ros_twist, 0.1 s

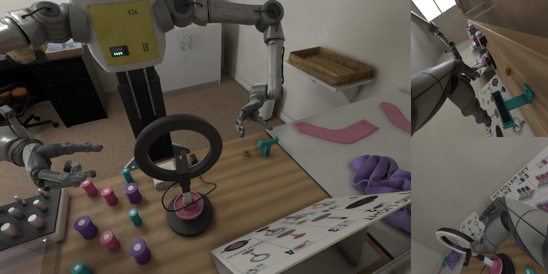R 679 -150 1092, 15 98 -9, 99 -15 0, 40, tips 12 12 134, 16 90 136, 7 47 80, -11 43 71. L 529 375 881, 98 -10 -16, 9 99 -7, 103, tips 9 8 133, 25 -111 135, 7 -111 135, -12 -112 131. Base. Camera 1039 -23 1405, -70 26 -66, 37 93 -3

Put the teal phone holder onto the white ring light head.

right_twist: {linear: {x: -0.001, y: 0.004, z: 0.001}, angular: {x: 0.00, y: 0.00, z: 0.00}}
right_gripper: {position: 0.040}
right_thumb: {thumb_x: 0.000, thumb_y: 0.000, thumb_z: 0.000}
right_index: {index_x: 0.000, index_y: 0.000, index_z: 0.000}
right_middle: {middle_x: 0.000, middle_y: 0.000, middle_z: 0.000}
right_ring: {ring_x: 0.000, ring_y: 0.000, ring_z: 0.000}
left_twist: {linear: {x: 0.011, y: 0.103, z: -0.067}, angular: {x: 0.24, y: 0.05, z: 0.02}}
left_gripper: {position: 0.103}
left_thumb: {thumb_x: 0.000, thumb_y: 0.000, thumb_z: 0.000}
left_index: {index_x: 0.000, index_y: 0.000, index_z: 0.000}
left_middle: {middle_x: 0.000, middle_y: 0.000, middle_z: 0.000}
left_ring: {ring_x: 0.000, ring_y: 0.000, ring_z: 0.000}
cmd_vel: {linear: {x: 0.000, y: 0.000}, angular: {z: 0.00}}
